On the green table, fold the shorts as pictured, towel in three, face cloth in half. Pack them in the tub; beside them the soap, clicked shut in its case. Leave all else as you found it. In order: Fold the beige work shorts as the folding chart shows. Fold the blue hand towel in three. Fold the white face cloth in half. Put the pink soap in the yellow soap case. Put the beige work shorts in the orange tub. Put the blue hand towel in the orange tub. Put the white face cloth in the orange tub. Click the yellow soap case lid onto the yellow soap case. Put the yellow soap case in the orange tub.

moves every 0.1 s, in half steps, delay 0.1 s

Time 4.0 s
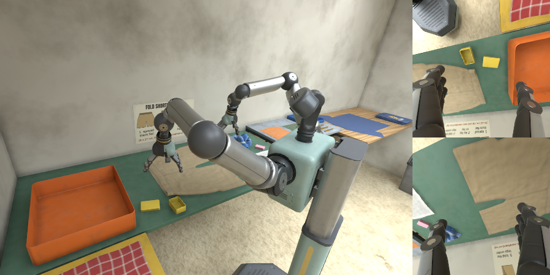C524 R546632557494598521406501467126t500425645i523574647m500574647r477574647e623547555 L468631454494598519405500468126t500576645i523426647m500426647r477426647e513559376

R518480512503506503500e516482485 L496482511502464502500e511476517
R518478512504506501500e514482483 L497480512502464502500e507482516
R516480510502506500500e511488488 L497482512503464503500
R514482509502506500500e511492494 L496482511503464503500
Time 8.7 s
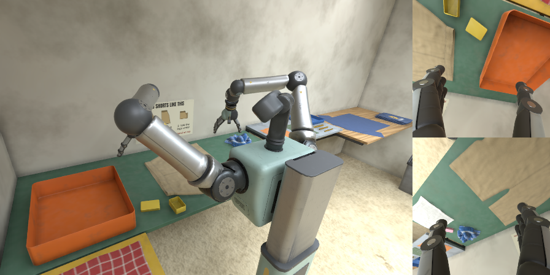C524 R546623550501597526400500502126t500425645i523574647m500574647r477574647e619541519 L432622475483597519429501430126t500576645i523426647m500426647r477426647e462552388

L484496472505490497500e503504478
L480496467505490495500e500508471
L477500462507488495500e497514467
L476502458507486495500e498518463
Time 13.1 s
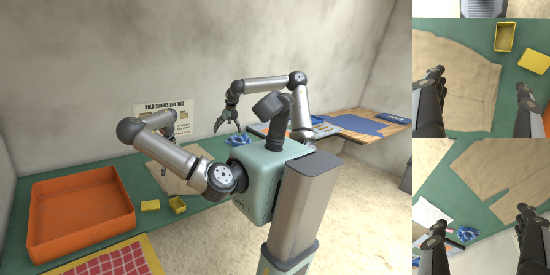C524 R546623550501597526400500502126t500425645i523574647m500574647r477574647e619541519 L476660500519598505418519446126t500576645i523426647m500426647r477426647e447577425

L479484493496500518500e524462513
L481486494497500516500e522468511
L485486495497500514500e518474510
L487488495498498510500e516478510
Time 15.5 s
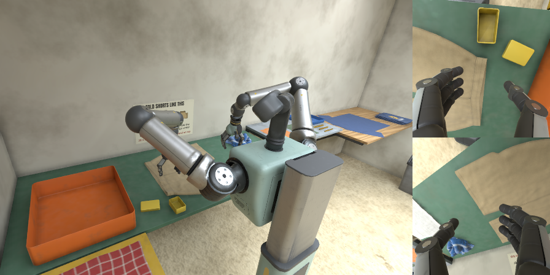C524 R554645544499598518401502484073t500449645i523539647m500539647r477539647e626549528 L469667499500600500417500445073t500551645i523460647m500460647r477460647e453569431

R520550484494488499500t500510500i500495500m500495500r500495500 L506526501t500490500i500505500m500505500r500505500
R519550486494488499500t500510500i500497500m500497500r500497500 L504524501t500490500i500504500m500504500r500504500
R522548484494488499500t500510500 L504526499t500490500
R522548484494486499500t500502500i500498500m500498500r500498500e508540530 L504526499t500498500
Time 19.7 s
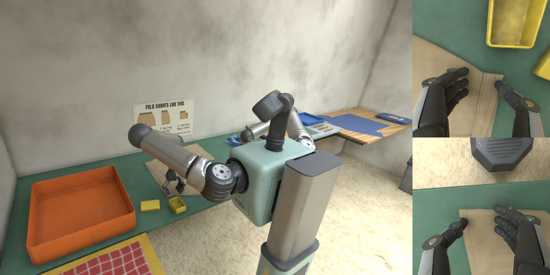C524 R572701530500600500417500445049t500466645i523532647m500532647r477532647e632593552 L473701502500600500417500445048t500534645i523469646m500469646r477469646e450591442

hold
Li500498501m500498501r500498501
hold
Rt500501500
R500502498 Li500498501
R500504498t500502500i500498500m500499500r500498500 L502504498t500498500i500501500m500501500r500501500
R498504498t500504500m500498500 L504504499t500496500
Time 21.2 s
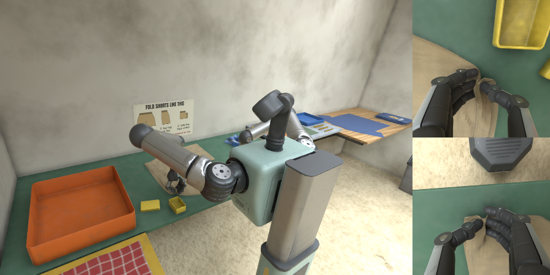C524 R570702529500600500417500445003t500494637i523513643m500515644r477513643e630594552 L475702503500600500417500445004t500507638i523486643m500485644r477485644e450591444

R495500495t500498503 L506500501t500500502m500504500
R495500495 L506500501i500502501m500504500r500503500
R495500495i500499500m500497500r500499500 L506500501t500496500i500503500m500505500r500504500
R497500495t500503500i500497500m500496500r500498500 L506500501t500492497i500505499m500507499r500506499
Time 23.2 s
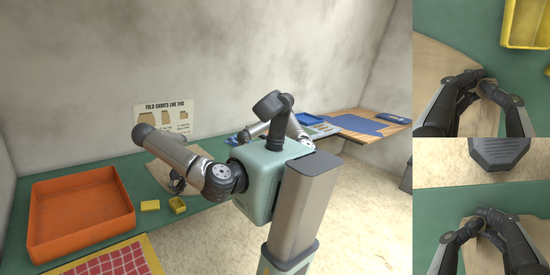C524 R567701528500600500417500445000t500497641i523498642m500513647r477501643e626593552 L477700505500600500417500445001t500505641i523498643m500487647r477498643e452591446

R494460509t500514492r500496499 L499480504i500504498m500516494e505486503
R492456510i500499500 L499478504r500504498e505488503
R489452514 L497478503t500486492
R488448518t500514492 L495476505
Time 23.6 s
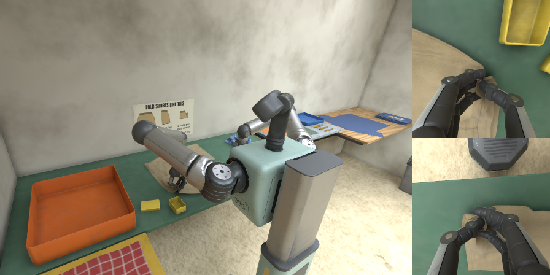C524 R565692530500600500417500445000t500498641i523497641m500514647r477499643e628589551 L477697506500600500417500445000t500504641i523499643m500487647r477498643e453589446

R486446517i500499500m500481494e500466490 L497474505
R486444519r500497499 L496474507
R483444523i500499500m500481493 L496474507
R482444525t500515492i500499500 L496472507
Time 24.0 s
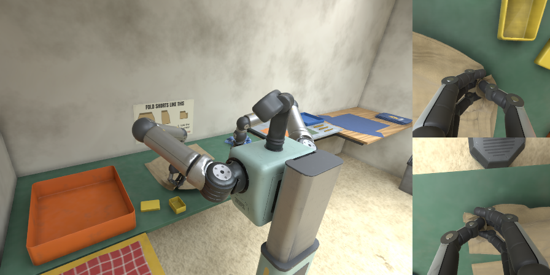C524 R562680535500600500417500445000t500498641i523497642m500514648r477498643e629582549 L476691507500600500417500445000t500504641i523499643m500486647r477499643e453586445

R480444526t500515491m500480492e490468488 L496472509
R478442528e486454481 L494474509
R477442532t500515491i500499500r500497499e482452478 L494474509
R477444532e481464484 L494474509
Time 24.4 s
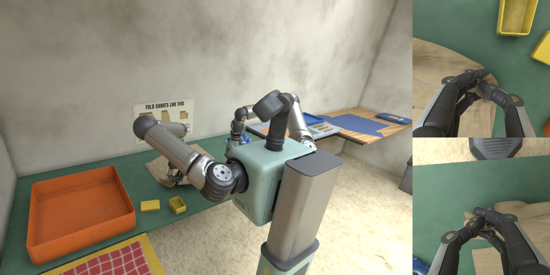C524 R557668542500600500417500445000t500498642i523496642m500514648r477498643e628574546 L475686510500600500417500445000t500504641i523499643m500486647r477499643e454583445

R476446534e480474488 L494476511
R476450534e475472484 L493478513
R476452536m500479492r500497498e470464477 L496478511
R476454534t500515491i500499500e468466479 L496478511i500503499
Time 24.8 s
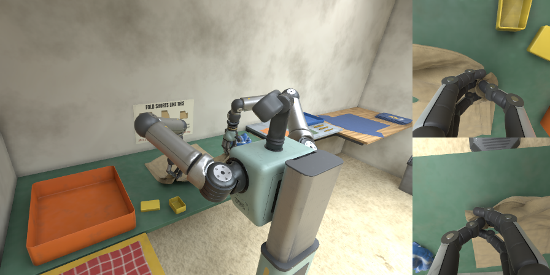C524 R551657550500600500417500445000t500499642i523495642m500514648r477496642e624567542 L473681513500600500417500445000t500504641i523499643m500486647r477499643e455581446

R475456531t500515491 L494480511
R477460532 L494482509
R479466532 L494484509t500486492m500517494
R480468528t500515491 L496486509
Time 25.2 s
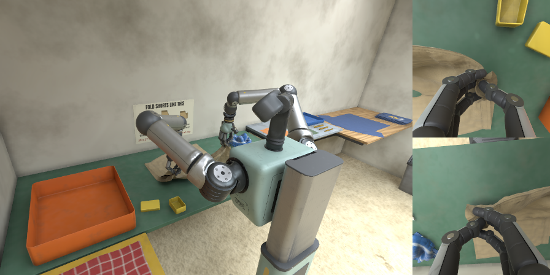C524 R546648557500600500417500445000t500499641i523494642m500515649r477494641e618561538 L472677515500600500417500445000t500504641i523501642m500486647r477499643e457579447

R480470524 L496486509
R483474523 L498488508r500504499
R488478520 L499490506t500486492i500501500
R494486511m500477491 L498492502
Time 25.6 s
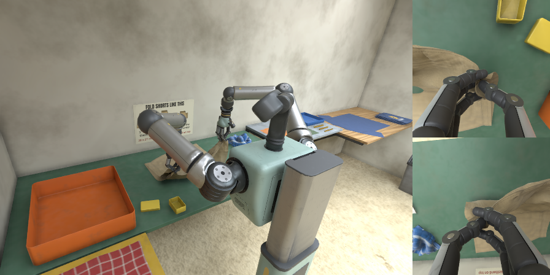C524 R542643563500600500417500445000t500500641i523494642m500515649r477494641e612559536 L471675518500600500417500445000t500504641i523502642m500486647r477500643e458578448

L500496500
Lt500485492
Lm500518494
Lm500518493r500504498
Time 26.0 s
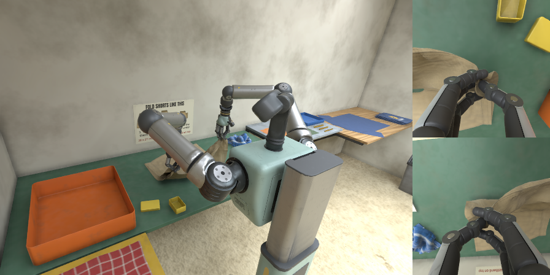C524 R541642564500600500417500445000t500500641i523494642m500515649r477494641e611558536 L471674518500600500417500445000t500503641i523503642m500486648r477500643e459578448

Li500501500m500519493
Lt500485491
Lm500520493
Li500501500
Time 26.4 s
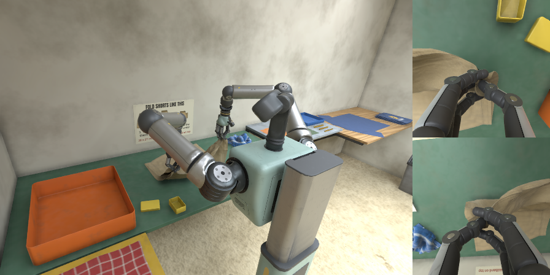C524 R541642564500600500417500445000t500500641i523494642m500515649r477494641e611558536 L471674518500600500417500445000t500503642i523503642m500486648r477501643e459578448

hold
hold
Lm500520492r500504498
hold
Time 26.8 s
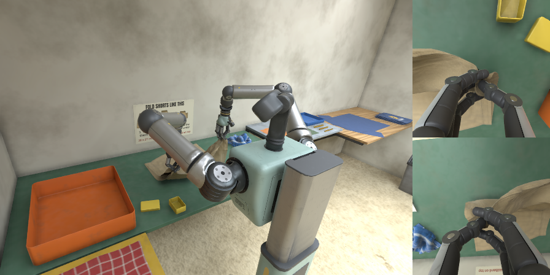C524 R541642564500600500417500445000t500500641i523494642m500515649r477494641e611558536 L471674518500600500417500445000t500503642i523504642m500486648r477501643e459578448

hold
Lt500484491
hold
Li500501500
hold
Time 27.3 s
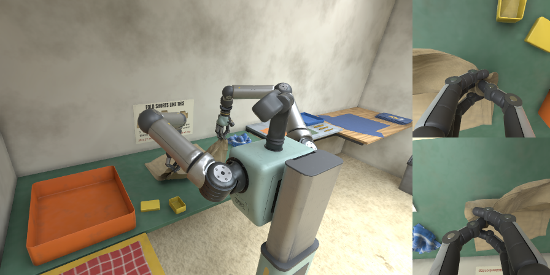C524 R541642564500600500417500445000t500500641i523494642m500515649r477494641e611558536 L471674518500600500417500445000t500503642i523504642m500486648r477502642e459578448

Lm500521492r500504499
hold
hold
Li500501499
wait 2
B501500500
B506500500
L500498498 B514500500
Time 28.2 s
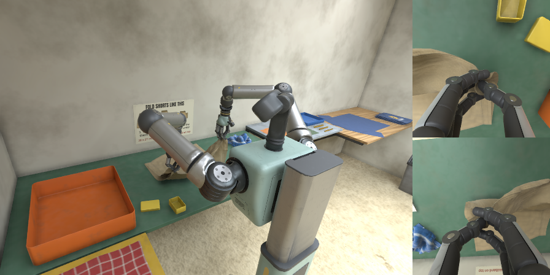C524 R541642564500600500417500445000t500500641i523494642m500515649r477494641e611558536 L471674518500600500417500445000t500502642i523506641m500485649r477503643e458578449

B523500500
R499504504 B531500501
B539500501
Lt500485491 B544500500
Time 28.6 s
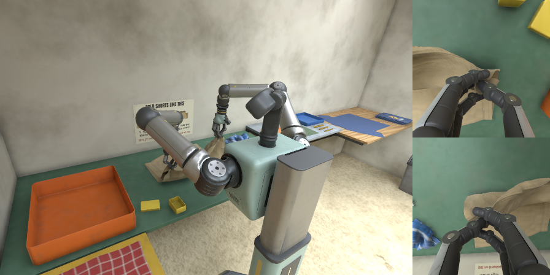C524 R535642573500600500417500445000t500500641i523494642m500515649r477494641e605559543 L464674527500600500417500445000t500502642i523506641m500485649r477504642e454578456

Lm500522491r500502499 B547500500
Lt500485491 B550500501
B551500501
B550500500
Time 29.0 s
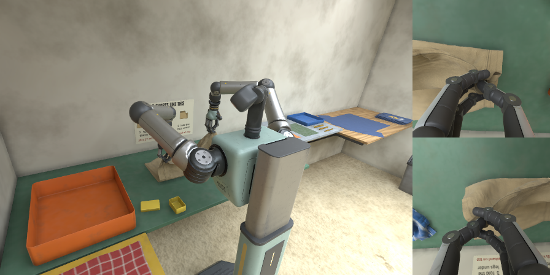C524 R523642591500600500417500445000t500500641i523494642m500515649r477494641e594559560 L453674544500600500417500445000t500501642i523506641m500485649r477505642e442578473

B548500500
B544500501
B539500501
B532500500
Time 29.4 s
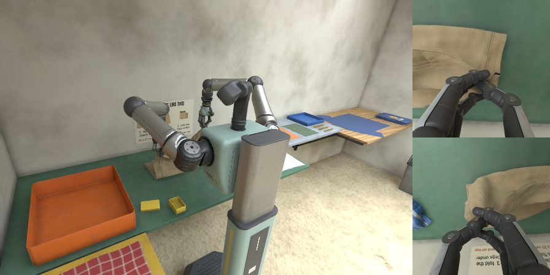C524 R511642608500600500417500444000t500500641i523494642m500515649r477494641e583559578 L441675562500600500417500444000t500501642i523506641m500485649r477505642e431578490

B524500500
B516500500
hold
hold
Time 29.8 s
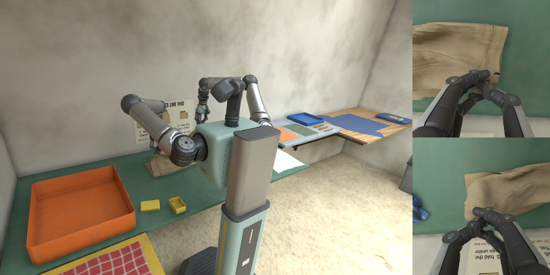C524 R506642616500600500417500444000t500500641i523494642m500515649r477494641e577558587 L436674569500600500417500444000t500501642i523506641m500485649r477505642e424577499

hold
hold
hold
hold
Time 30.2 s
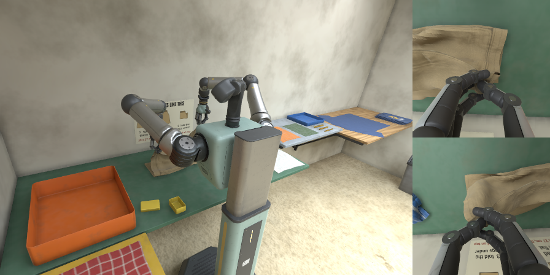C524 R507641615500600500417500444000t500500641i523494642m500515649r477494641e577558587 L436674569500600500417500444000t500501642i523506641m500485649r477505642e424578499

hold
hold
hold
hold
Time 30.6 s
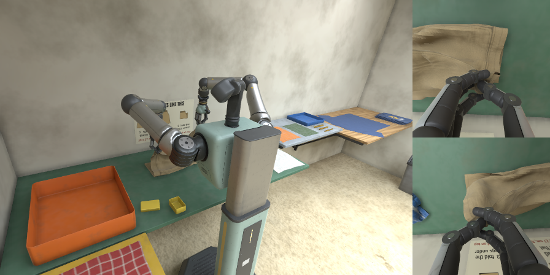C524 R507642616500600500417500444000t500500641i523494642m500515649r477494641e576559587 L436674569500600500417500444000t500501642i523506641m500485649r477505642e424578499

hold
hold
R500500498
hold
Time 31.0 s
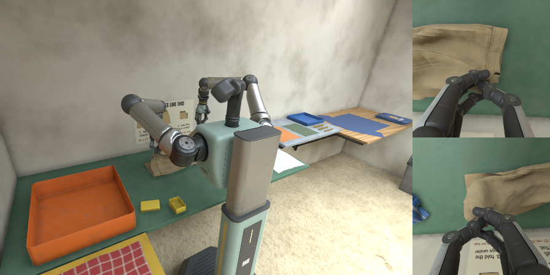C524 R506642616500600500417500444000t500500641i523494642m500515649r477494641e576559587 L436674569500600500417500444000t500501642i523506641m500485649r477505642e424578499

hold
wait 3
R500510500 L502504498
R499522504500502500500 L502508498500502500500
R498530508 L502510498
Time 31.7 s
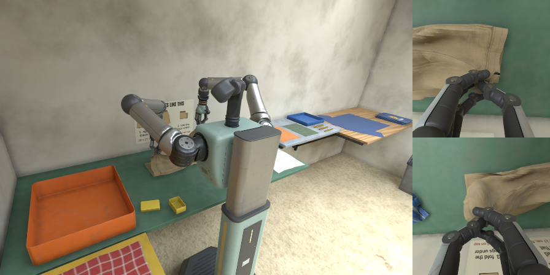C524 R506643616500600500417500444000t500500641i523494642m500515649r477494641e576559588 L436675569500600500417500444000t500501642i523506641m500485649r477505642e424578500

R496532509 L500512498
R496534509 L500514498
R496536509 L500516498
R493540513 L500516498
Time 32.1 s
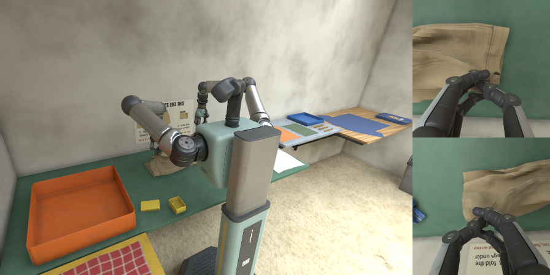C524 R505650618500600500416500445000t500500641i523494642m500515649r477494641e574563590 L436678569500600500416500445000t500501642i523506641m500485649r477505642e424580500

R493544515 L500516498
R490546516 L500518500
R490544518 L500518500
R490546518 L500518500
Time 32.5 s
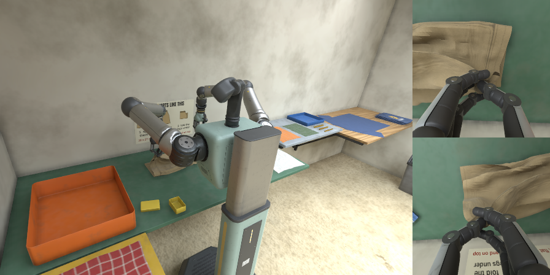C524 R503660622500600500416500445000t500500641i523494642m500515649r477494641e571569593 L436682569500600500416500445000t500501642i523506641m500485649r477505642e423582501

R489546522e470528506 L500518502
R489546524 L500518502
R487546524 L500518502
R484546525 L500518502
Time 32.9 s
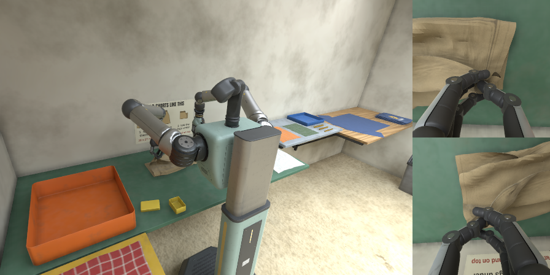C524 R501670627500600500416500445000t500500641i523494642m500515649r477494641e566575595 L436686570500600500416500445000t500501642i523506641m500485649r477505642e423585502

R484544527e465550509 L497516503
R486542528e466552507 L497516503
R486540528 L497516503
R484536527 L497514503
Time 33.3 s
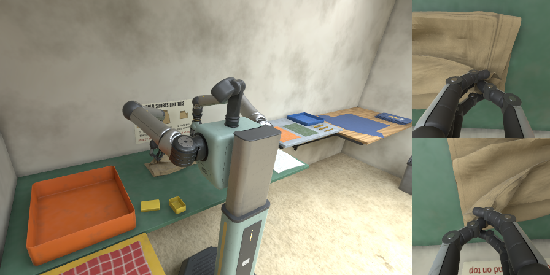C524 R497681633500600500416500445000t500500641i523494642m500515649r477494641e560584596 L435690571500600500416500445000t500501642i523506641m500485649r477505642e424587504

R484534527e458552497 L497512503
R486532526 L497512503
R487532524 L499512504
R487526524 L499510504
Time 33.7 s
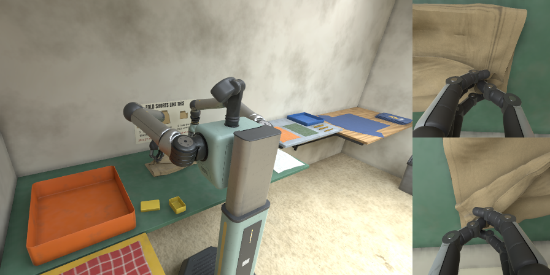C524 R494689639500600500416500445000t500500641i523494642m500515649r477494641e552593596 L434694572500600500416500445000t500501642i523506641m500485649r477505642e424589505

R487522522 L498506502
R492520519e455552480 L498506502
R493516515e456550478 L500506502
R496510507
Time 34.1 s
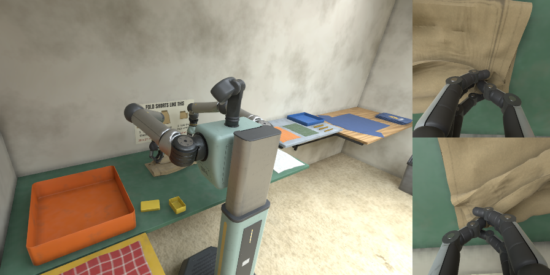C524 R491694645500600500416500445000t500500641i523494642m500515649r477494641e543602593 L433696573500600500416500445000t500501642i523506641m500485649r477505642e424591507

R500500500
hold
hold
hold
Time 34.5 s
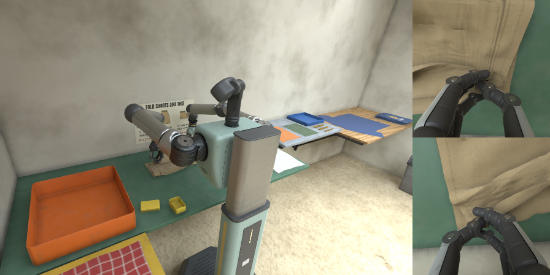C524 R490696646500600500416500445000t500500641i523494642m500515649r477494641e540605591 L433696574500600500416500445000t500501642i523506641m500485649r477505642e424591507

hold
R505500495
R506498493
hold
hold
